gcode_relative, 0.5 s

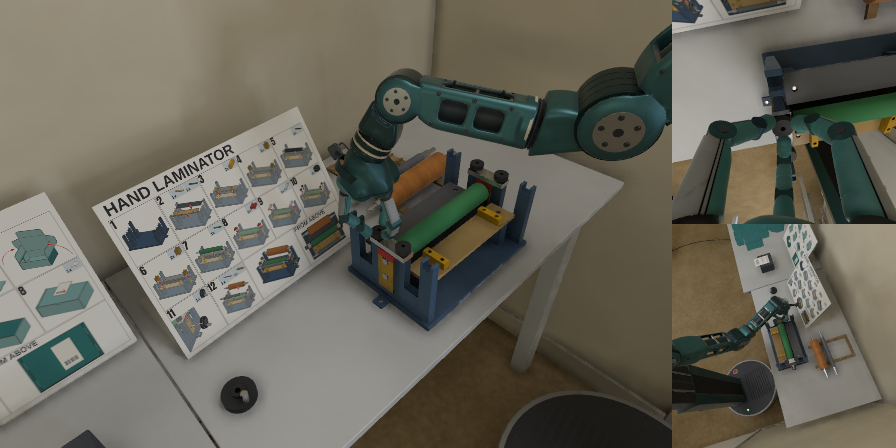R 529 190 157, -11 -10 -99, -70 -70 15, 21, tips 0 -20 152, 16 9 151, -15 9 151. Base. Camera 162 664 695, 53 -53 -66, -75 -66 -7

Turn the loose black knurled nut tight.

G91 G1 X0.4 Y2.3 Z0.0 A0.4 B-0.1 C-7.8 S6.2
M100 (thumb) 0.0 -2.9 1.5
M100 (index) 3.3 2.7 2.3
M100 (middle) -3.5 1.8 2.3
